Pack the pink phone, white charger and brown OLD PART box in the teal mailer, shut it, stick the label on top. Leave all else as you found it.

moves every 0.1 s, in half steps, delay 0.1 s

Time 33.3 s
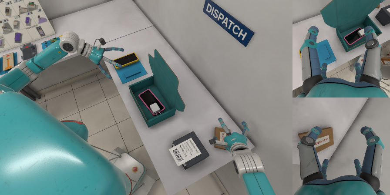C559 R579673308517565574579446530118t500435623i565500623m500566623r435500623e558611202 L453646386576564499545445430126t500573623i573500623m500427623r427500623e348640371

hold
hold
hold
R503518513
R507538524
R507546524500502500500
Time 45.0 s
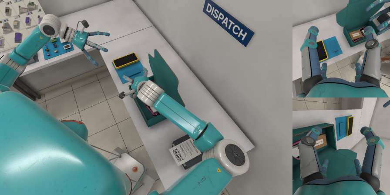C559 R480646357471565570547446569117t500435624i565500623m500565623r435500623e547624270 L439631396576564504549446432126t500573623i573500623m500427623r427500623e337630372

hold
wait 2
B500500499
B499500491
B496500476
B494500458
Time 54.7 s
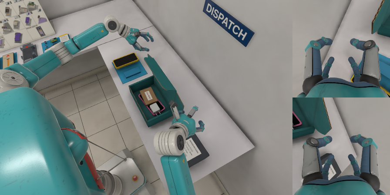C559 R535647314549561562580498439062t500462623i538500623m500537623r462500623e520653219 L491653426577564501501500400062t500538623i537500623m500462623r462500623e387633392

R518514502499506504500
R508506502
R502500500
R500498498500500500500
hold
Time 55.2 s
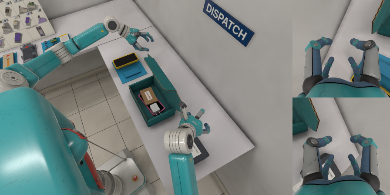C559 R542653314549564559577500436062t500462623i538500623m500537623r462500623e519653218 L491653426577564500501500400062t500538623i537500623m500462623r462500623e387633392

hold
R506498520e507490514 L515498487
R512498537 L528500473500498500500
R508498539500498500500 L525500471
R498498530 L510498473
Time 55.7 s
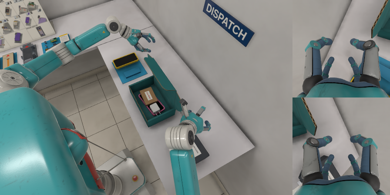C559 R544653318549564559577500436062t500462623i538500623m500537623r462500623e520651222 L494653423577564501501500400062t500538623i537500623m500462623r462500623e389633391

R486498517 L497496475
R480496508 L491498476e489512496
R472498506 L487498475
R466498507t500497501 L486500470t500504500
R460498506t500494501 L482502468500500500500t500507501
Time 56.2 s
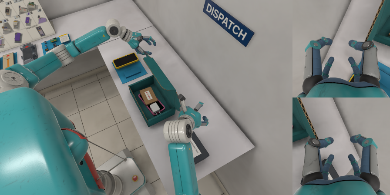C559 R541653322549564559577500436057t500467622i538500623m500537623r462500623e519651225 L494653418577564501502500400056t500532622i537500623m500462623r462500623e387635391

R458500503t500493501 L479504467t500509501
R460502504t500493501 L479504467t500508501
R459502508 L481504463
R460502516t500496500e489502524 L488502459
R460500524e489498530 L496502454
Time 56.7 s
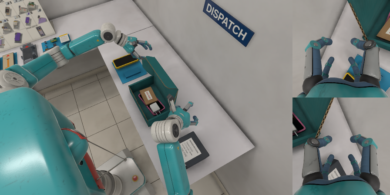C559 R532654323548564560578500437062t500462624i538500623m500537623r462500623e516654228 L489654410577564501501500400063t500539623i537500623m500462623r462500623e380637390

R465500529498494500500 L503502456500508500500
R471500531500486500500t500499500 L506502460500516500500t500501500
R482500527500476500500 L510500472502526500500t500499500
R492502519500468500500t500501500 L510502480502534500500
R499502516502464500500 L511502486500536500500
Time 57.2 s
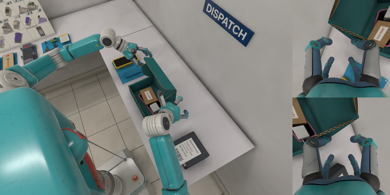C559 R523655330542565564584500445063t500461623i538500623m500537623r462500623e514653233 L490655399576564492490500401063t500539623i537500623m500462623r462500623e380638389

R499504514502462500500e525484479 L513502488500538500500
R501502515500462500500 L514502491500538500500
R503502515500464500500 L514502493500536500500
R505500515500464500500t500496500 L514500493500536500500t500504501
R503500513500462500500 L514500493500538500500
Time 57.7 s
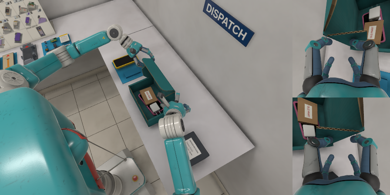C559 R523656334520564574596500474060t500464623i538500623m500537623r462500623e521649228 L493656396570564469460500409060t500536623i537500623m500462623r462500623e389636390

R501500513502462500500t500495501 L512500490500538500500t500505501
R497500514502464500500 L508500490500536500500
R490502510500464500500 L501502486500536498500
R482504508500466500500 L494504480500534500500
R471510500498476500500 L482512478502524502500
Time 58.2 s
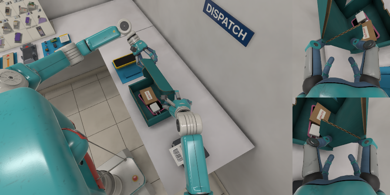C559 R522657338491564576599500512063t500461623i538500623m500537623r462500623e526643227 L495657393554564445428500431063t500539623i537500623m500462623r462500623e402632389

R461516492498486500500 L471516475503514503500
R454520486496492499500t500499500 L462522476505506503500t500501500
R456524484494498499500 L461524479505500503500e460526497
R463530484492500498500t500501500i498500500m500499500r501500500 L465530482505498503500t500499499
R466532485492500498500t500505499i492500499m500494499r507500499 L468532485505500505500t500497499i495500499m500504499r504500499
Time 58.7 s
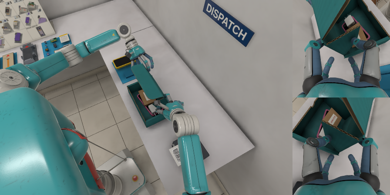C559 R513662336481566572597500525064t500460623i539500623m500537623r462500623e524645227 L488662387545567441420500440064t500540624i539500623m500462623r462500623e398635389

R470532485492502498500t500509498i486500497m500488497r512500497 L472528488505498505500t500493499i489500498m500510498r509500499
R476530487494504499500i487500497m500490498r510500498e493510492 L477526491t500492499i487500498m500511498r511500498
R486522491t500502500i490500499m500497500r503500500 L485518495502498500500r508500499
R493512494496502499500t500498500i494500499m500503501r497500501 L493508496502498500500t500497500i495500499m500502500r502500500
Rt500496501i496500500m500505501r495500501 L498502498t500501500i498500500m500498501r498500501
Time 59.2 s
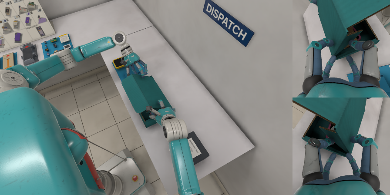C559 R506669333483570570597500524046t500468622i537500623m500527621r472500621e522648225 L481670384543570444421500439047t500533622i532500622m500472621r472500621e391639388

R498502498t500496501i497500500m500505501r495500501 Li499500500m500496501r496500501
Rt500496501i498500500m500504501r496500501 Lt500502500i501500500m500496501r496500501
Ri498500500m500503501r497500501 Lt500502501m500497501
Ri498500500 Lt500500501i499500501m500500501r500500501
Rt500497500i499500500m500502500r498500500 L498494500t500503501i503500501m500495501r496500501
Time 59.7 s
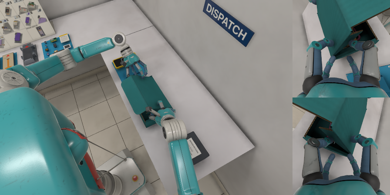C559 R506670333484571569597500523055t500465622i538500623m500533622r466500623e522648225 L481671384543571444421500439050t500533622i532500622m500469622r469500622e390639388

L495486513t500506500i506500500m500493500r493500500
L492474527t500511500i511500500m500488500r488500500
Rt500498501m500501500r499500500 L485456534505500497500t500512500i513500500m500487500r487500500
R498500500498498500500 L473440529510500492500t500510500r490500500
R500498500497490497500 L463426502517502487500
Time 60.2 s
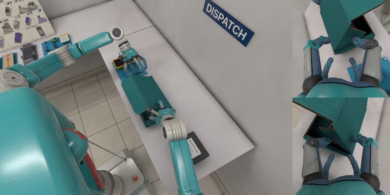C559 R506670333483571569597500524059t500463623i539500623m500535623r464500623e522648225 L479664390545571446421503439075t500544623i544500623m500456623r456500623e390636390

R504496501493482496500 L458416468521504486500
R508494502491478496500 L464420437521506486500
R508494502491478496500 L477432415519504486500
R508494502491478496500t500501500i496500500m500499500r501500500 L490446402517502487500t500500501e482498500
R505494503491478496500t500502500i495500500 L500456396517500487500
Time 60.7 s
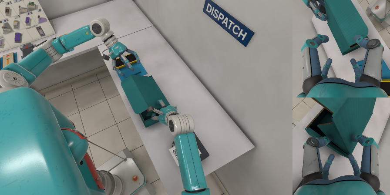C559 R508670333474576560592499540061t500461623i540500623m500535623r464500623e525643228 L471644377552574458421524444082t500548623i547500623m500453623r453500623e376629393

R505496503491478496500i494500500m500498500r502500500 L507468391515498489500
R504496501491482496500t500503499i494500499m500499500 L509478390514498491500
R502498498495488497500t500500499i498500500m500503501r498500501 L512486388512496492500
R500498498497492497500t500499500i497500499r497500500 L513494390512492492500
Rm500503500 L515508393512488490500e580532478
